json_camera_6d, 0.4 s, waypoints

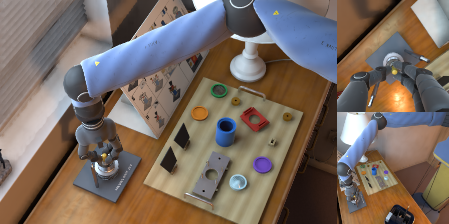R -192 129 1586, 4 57 82, 94 -30 16, 2, tips 0 -14 176, 15 10 177, -15 11 178. Base. Camera 2222, -1 -58 -81
{"arm": {"position": [-0.192, 0.129, 1.586], "rotation": [-0.334, -0.762, 0.554, 0.942, -0.298, 0.158], "gripper": 0.002, "thumb": [0.000, -0.014, 0.176], "index": [0.015, 0.010, 0.177], "middle": [-0.015, 0.011, 0.178]}, "base": [0.000, 0.000, 0.000]}

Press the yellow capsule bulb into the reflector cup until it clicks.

{"arm": {"position": [-0.192, 0.133, 1.591], "rotation": [-0.333, -0.762, 0.555, 0.942, -0.297, 0.157], "gripper": 0.000, "thumb": [0.000, -0.001, 0.171], "index": [0.015, 0.002, 0.174], "middle": [-0.015, 0.000, 0.174]}, "base": [0.000, 0.000, 0.000]}
